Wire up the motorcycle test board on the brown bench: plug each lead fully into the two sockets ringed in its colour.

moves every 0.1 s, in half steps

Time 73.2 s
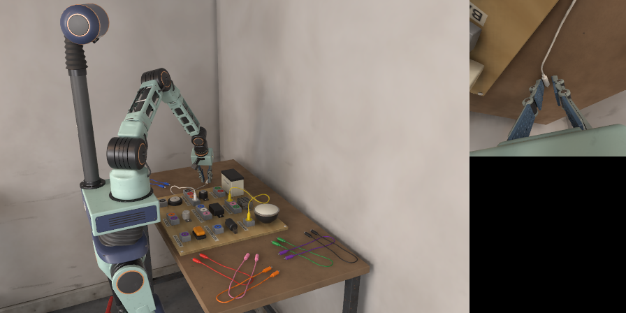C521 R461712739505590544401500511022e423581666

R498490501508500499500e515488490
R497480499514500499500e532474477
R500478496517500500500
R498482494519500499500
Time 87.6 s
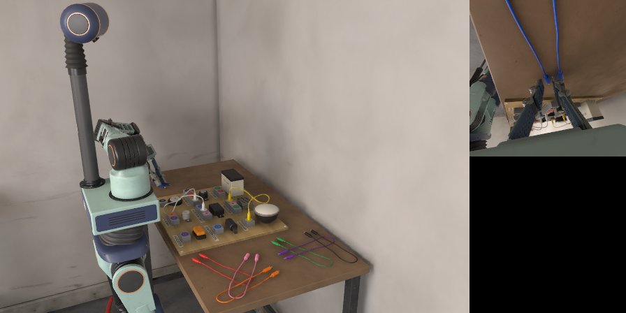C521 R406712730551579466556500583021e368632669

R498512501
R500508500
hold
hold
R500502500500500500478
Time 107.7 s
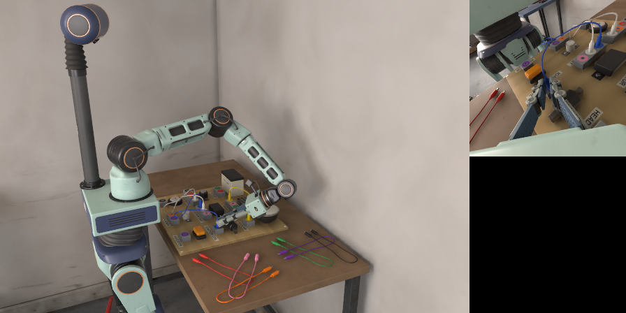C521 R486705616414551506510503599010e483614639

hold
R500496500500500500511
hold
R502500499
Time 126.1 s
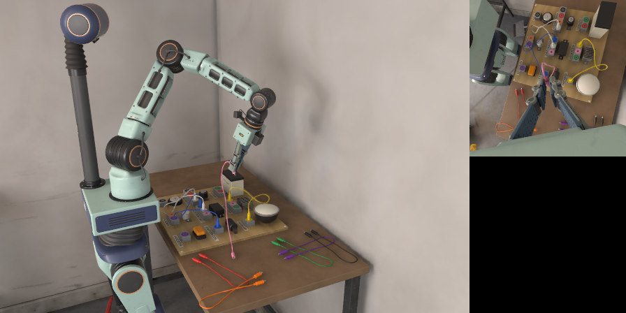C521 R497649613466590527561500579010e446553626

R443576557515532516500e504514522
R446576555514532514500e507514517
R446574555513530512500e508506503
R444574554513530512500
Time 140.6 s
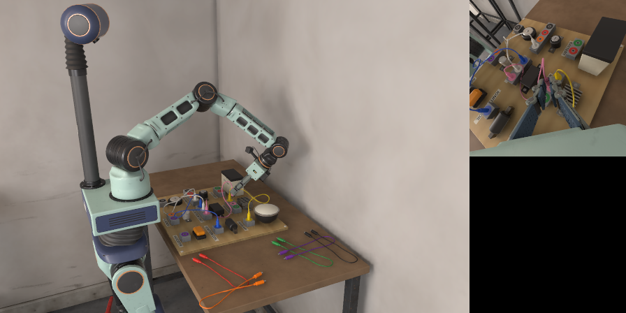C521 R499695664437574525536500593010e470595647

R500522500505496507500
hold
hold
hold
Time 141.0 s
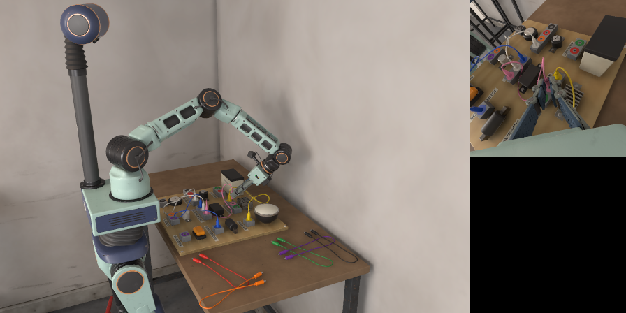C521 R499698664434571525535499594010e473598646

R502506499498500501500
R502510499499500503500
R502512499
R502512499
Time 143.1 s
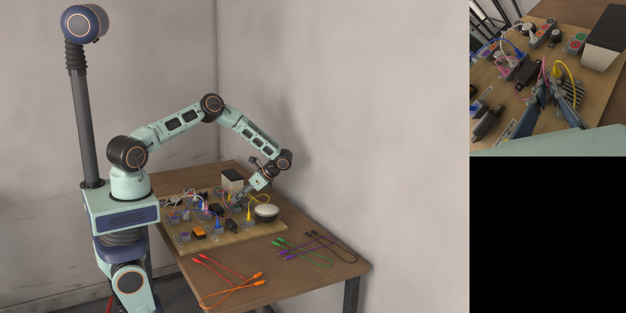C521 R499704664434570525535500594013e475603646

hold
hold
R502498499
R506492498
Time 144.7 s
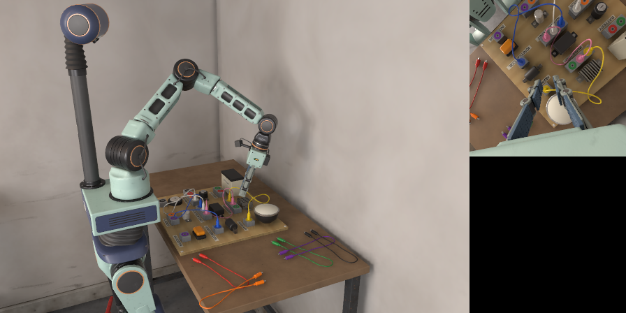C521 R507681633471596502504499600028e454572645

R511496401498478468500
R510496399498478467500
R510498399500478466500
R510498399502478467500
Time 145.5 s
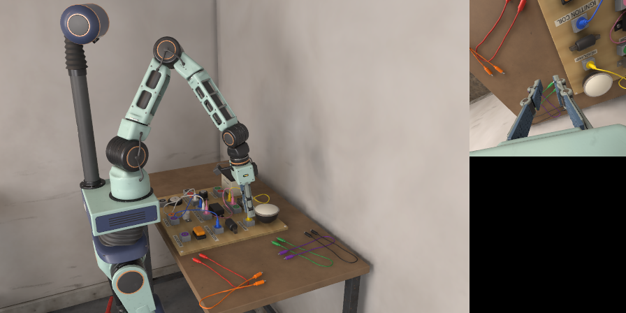C521 R511680592517599505475500597028e445548617

R510500404508480471500e511476395
R511502406508480471500e517488399
R509504408511480472500e527502410
R508516405513478472500e554522417
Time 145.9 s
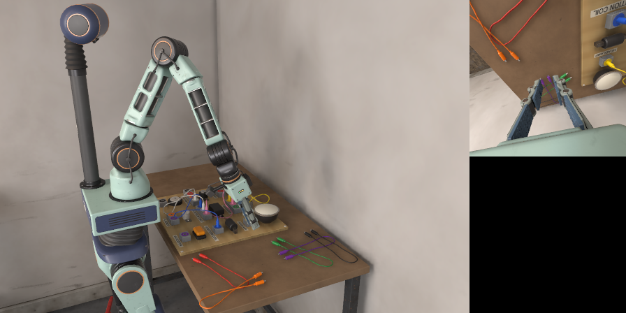C521 R513681569538591517459499591028e449546595

R512532403513478472500
R512552405514478469500
R509566417516478470500
R504572438517478472500
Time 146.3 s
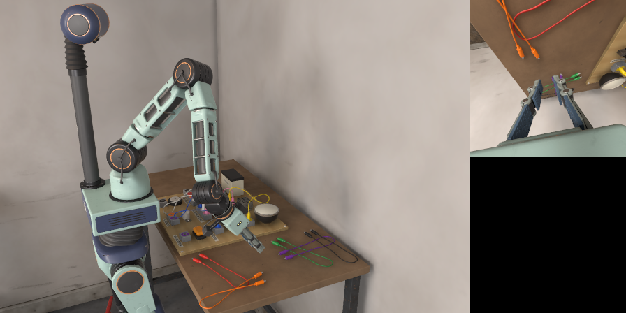C521 R515693550552578534445500583028e468560574

R502572454517480472500
R501562474518482476500
R498548488515484479500
R497532497510490487500
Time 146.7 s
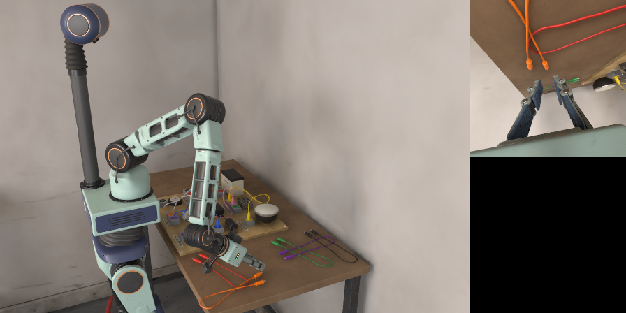C521 R515705544558564550434501575028e478582552

R497518499504496494500
R498508501501498497500
R500502500
hold
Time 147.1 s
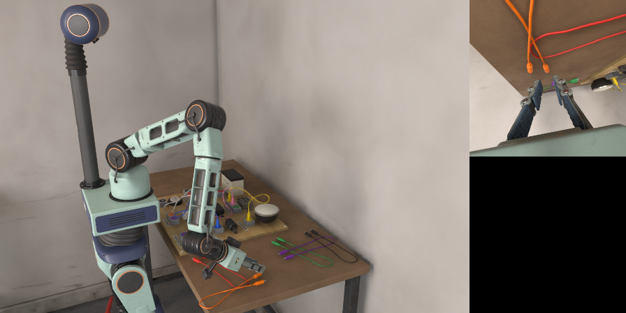C521 R515707544559562552433501574028e478586548

hold
R498508501500500500494
R497516503
R497522503
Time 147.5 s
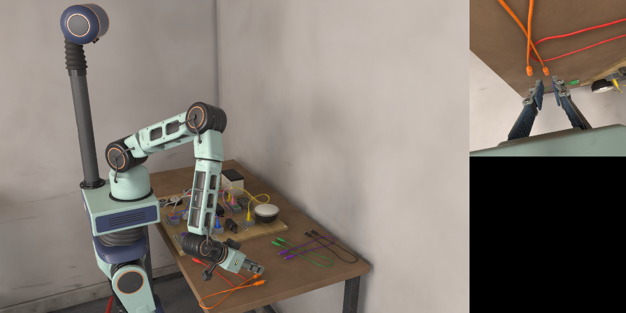C521 R514709545559562552433501574022e479587548

R499524503
R498524501
R498520501
R500512500
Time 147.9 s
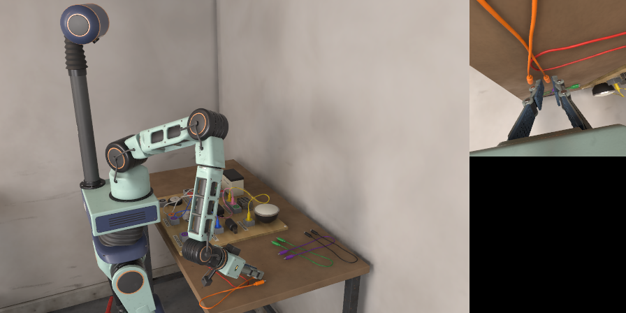C521 R514713545559562552433501574022e480591546

R500508500
hold
hold
R500500500500502500490
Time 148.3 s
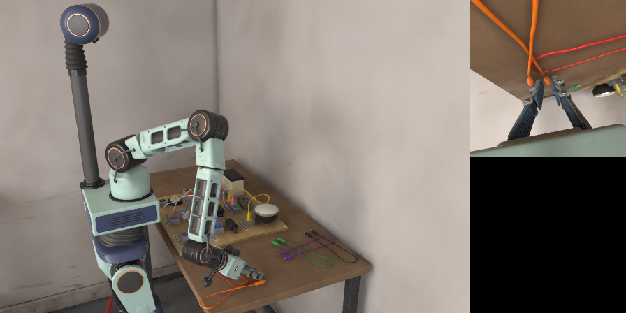C521 R514714545559562552433501574022e480592546

R500500500500502500490
R500500500500500500480
hold
hold
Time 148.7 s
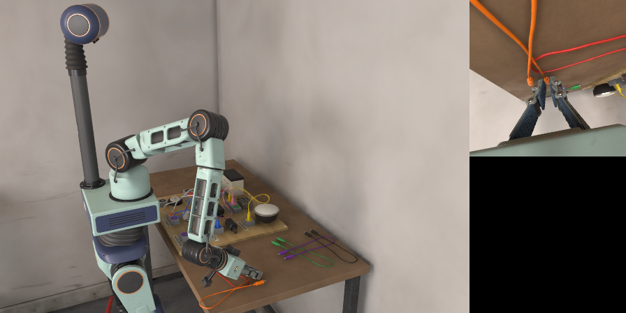C521 R514714545559562552434501575011e480592546

hold
hold
hold
R500484500499500503500
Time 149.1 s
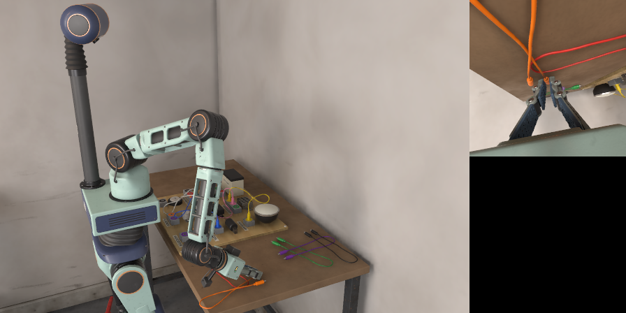C521 R514714545559562552433501575010e480592546

R500464500497502503500
R500434500494506507500
R501408497491508510500
R502396493490510513500
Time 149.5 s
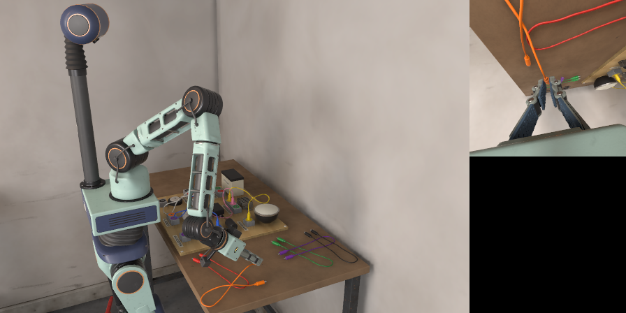C521 R514698544558568545437501578010e476577554

R502392489489514515500
R502390482488516520500
R502392478486516520500e427414582
R502394473486516520500e426428574
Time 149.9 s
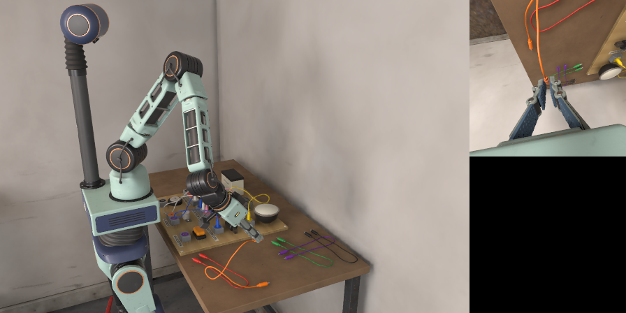C521 R514674540552579531447501585010e461555572

R502394473488516520500e425442561
R502392471489516521500
R502394473489516521500
R504394477489516521500
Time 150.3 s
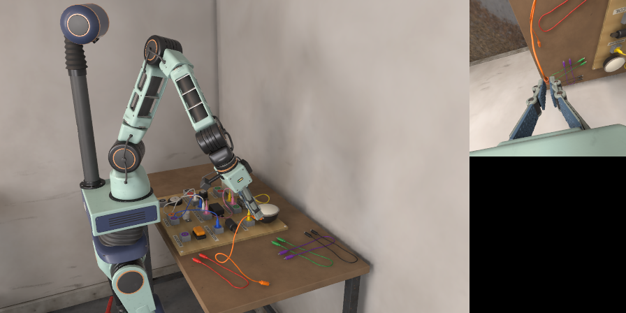C521 R514650535542589518458501591010e445544584

R505392479492516523500
R503390486492518523500
R506392493492518524500
R504392500492516524500
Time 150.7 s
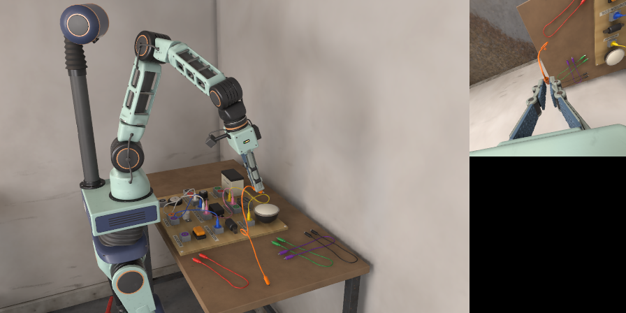C521 R515626532528596508471501596010e438541589

R505394507492516524500
R499398520495518526500e534514532
R495408536496518527500e553524548
R490432557496518527500e556528560
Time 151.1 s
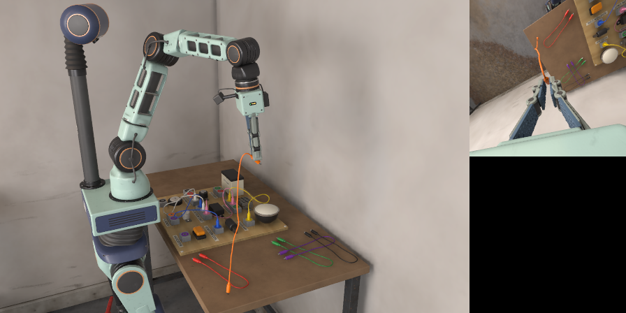C521 R514605537511599500484502599010e443543596

R485454572498518529500e550530562
R482478580499518530500e541528555
R481498578499518530500e530526544
R480506576501518530500e525524537
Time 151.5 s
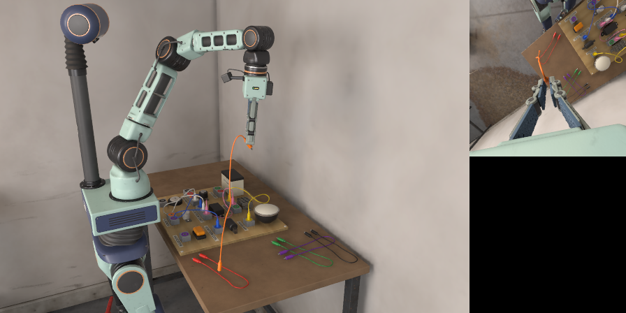C521 R510601553490599498498502600010e450548608

R478506577502518527500e524522534
R480504574503514525500e515518533
R478508575504514522500e508516531
R478518571502512516500
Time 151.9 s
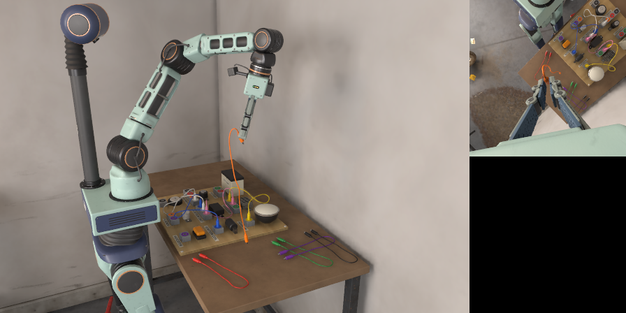C521 R505602569474596501509501600010e453552615

R480532564503508514500
R482548548502506512500
R484562532502506510500
R473574534501506508500
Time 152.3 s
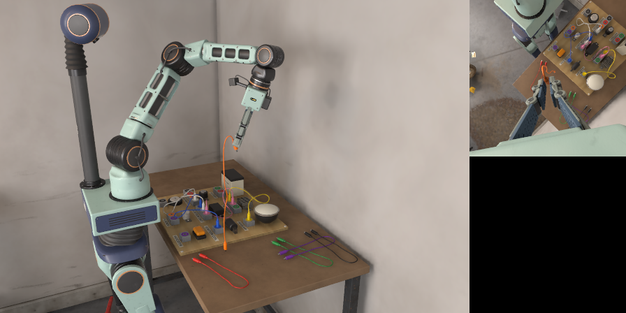C521 R501614579465594504514501599010e452554622

R459576544500506506500
R446576553500506506500e464506546
R439570558501506508500e461506548
R439566558503504507500e459506544
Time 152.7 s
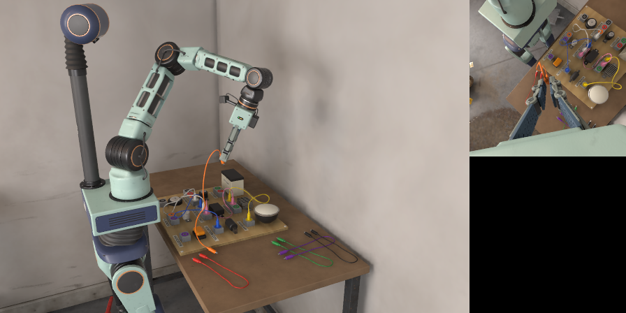C521 R489630591461592507518501598010e444555632

R437568559503504507500
R437568559500504506500
R438568561500506506500
R438566561503506507500
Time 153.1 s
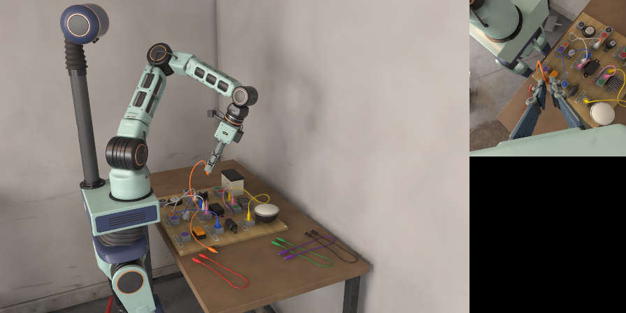C521 R475645604456589509522501598010e435557641

R436568561503506507500
R437568559502504506500e467520536
R435568560502504506500e468524538
R438566561503506507500
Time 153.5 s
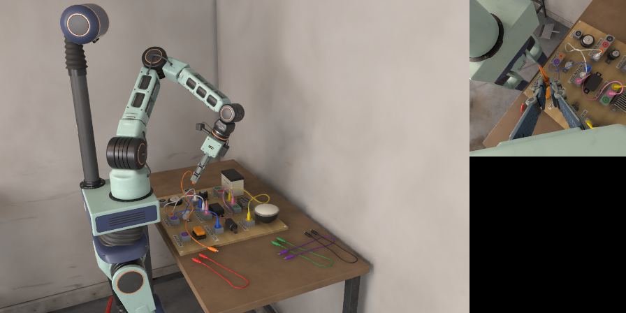C521 R461660618452587512525500597010e428561648

R438568561503506507500
R439568558502504506500e475512518
R437566559502506506500e476512516
R439568558503506507500e483522524
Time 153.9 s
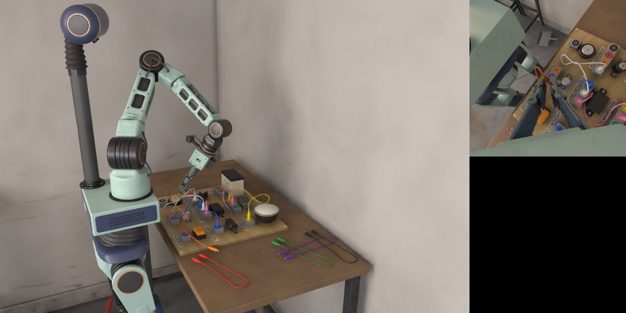C521 R448675631448584515529500596010e422565654

R444574554503506507500e493534531
R452576547503506507500e505542535
R464572533505506507500e518546534
R480562521504506505500e528546528
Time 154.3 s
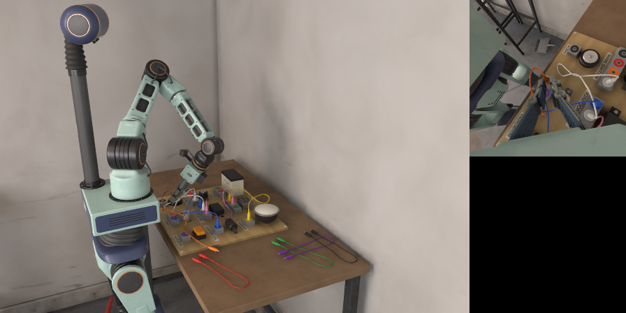C521 R438692640443580519533501595010e423574661

R491548510504506505500e532540522
R497532503
R500520500501502502500
hold
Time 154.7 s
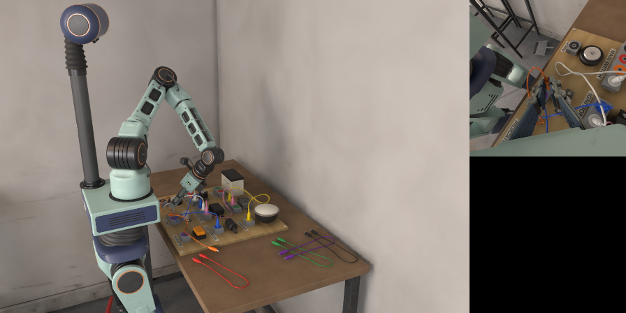C521 R437699641442578521535500594010e429581665

hold
hold
R500500500
R500498500
R500484500
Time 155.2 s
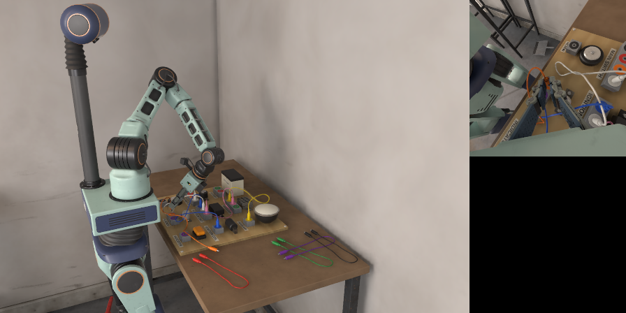C521 R437698641442579521535500594010e429582665

R504464499
R510438487
R522418474499498498500e479442463
R536416456500498496500e489448461
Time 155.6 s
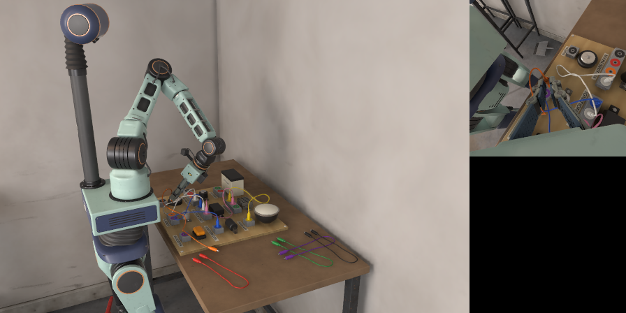C521 R440686638443579521535500594010e425571659

R548422443500498496500e509458462
R557434433499498496500e527468464
R562442429498498494500e534476465
R565446423499498492500e541480467
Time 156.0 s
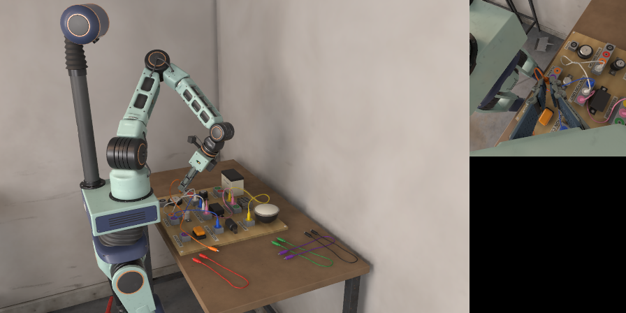C521 R452671624447582521534498594010e429563650

R566450423499498492500e545484466
R566454423499498492500e546488465
R566454423499498492500e546488463
R563450424498498490500e539488463
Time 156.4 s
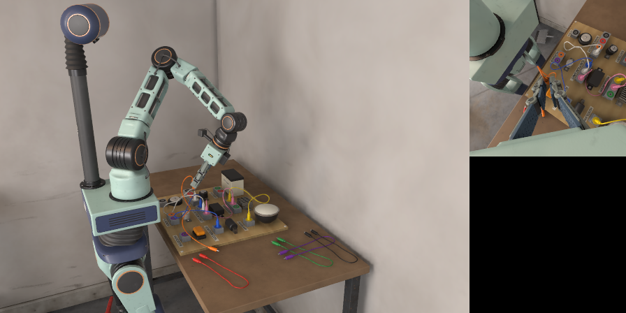C521 R466660607452585521533496594010e439560642

R563446424498498490500
R559440430498498490500
R556430435499498487500
R544418448500498483500
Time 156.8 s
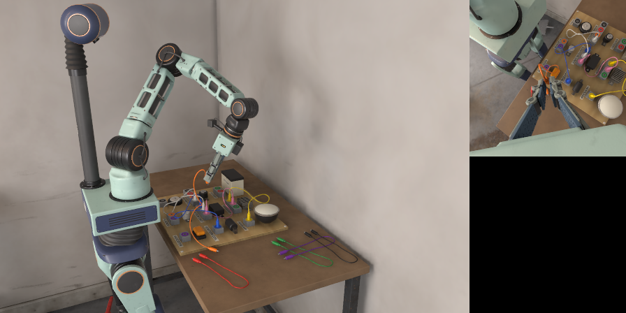C521 R479646592459589519531494595010e444556633

R530408462499498481500e468468472
R512400482497498482500e447470484
R503392497499498481500e432472492
R497388503499498481500
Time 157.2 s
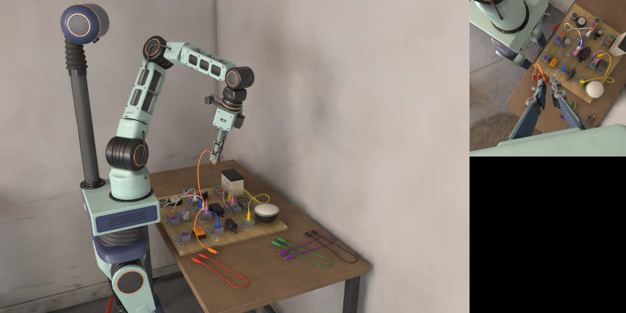C521 R483624586473595518529490595010e433549628

R497392503499498481500
R497390503499496481500
R497388503499496481500
R501390502500498483500
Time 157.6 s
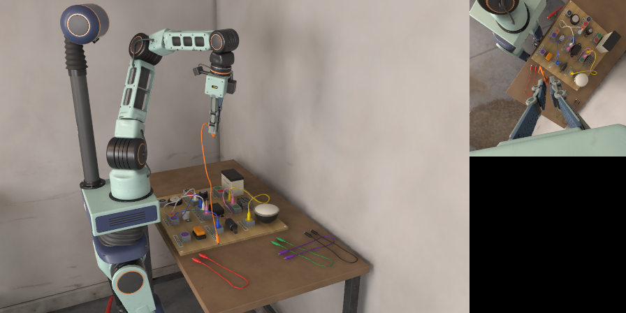C521 R482600586488598516525488596010e423547629

R506394500501498487500
R515408494501498491500
R522430489500498496500
R529454487
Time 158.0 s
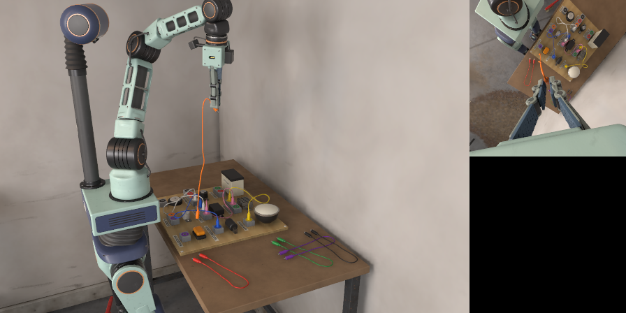C521 R485580584495599515523487596010e423544623

R533476485500496500500
R533492485
R533500485499498498500
R532502483
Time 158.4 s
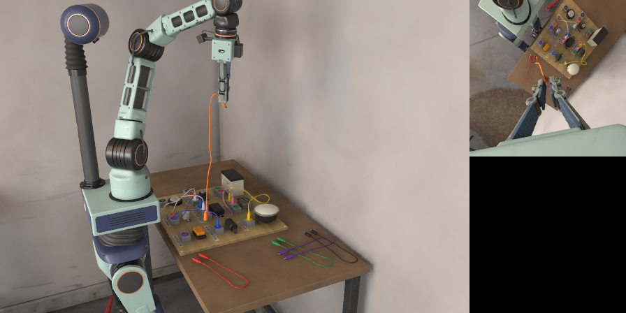C521 R492577581495599514521487597010e427542615

R532502483497498499500
R532506483
R532514483497498499500
R527530485498498501500
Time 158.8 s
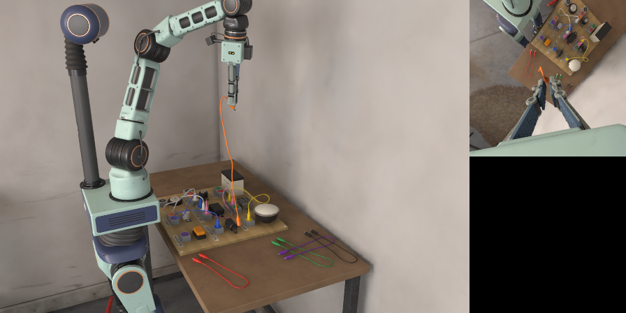C521 R498578577495599513520488597010e433542611

R520548490499498503500
R511566496498498507500
R506576498497498510500
R502580499497496510500
